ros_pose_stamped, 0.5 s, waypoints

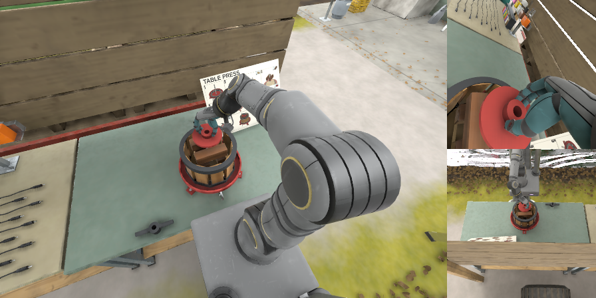R 402 52 278, -1 3 -100, 66 75 1, 31, tips 13 16 104, 20 60 105, 5 59 105. Base. Camera 7 134 748, 54 -20 -82, -34 -94 0
pose: {position: {x: 0.4015, y: 0.0520, z: 0.2780}, orientation: {x: -0.355, y: -0.935, z: -0.011, w: 0.009}}
gripper: {position: 0.0311}
thumb: {thumb_x: 0.0128, thumb_y: 0.0158, thumb_z: 0.1043}
index: {index_x: 0.0197, index_y: 0.0597, index_z: 0.1052}
middle: {middle_x: 0.0051, middle_y: 0.0594, middle_z: 0.1051}
base: {forward: 0.0000, left: 0.0000, turn_left: 0.000}

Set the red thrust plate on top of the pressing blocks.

pose: {position: {x: 0.4024, y: 0.0517, z: 0.2611}, orientation: {x: -0.355, y: -0.935, z: -0.015, w: 0.013}}
gripper: {position: 0.0164}
thumb: {thumb_x: 0.0138, thumb_y: 0.0346, thumb_z: 0.0999}
index: {index_x: 0.0189, index_y: 0.0512, index_z: 0.1031}
middle: {middle_x: 0.0050, middle_y: 0.0494, middle_z: 0.1012}
base: {forward: -0.0001, left: 0.0000, turn_left: 0.000}
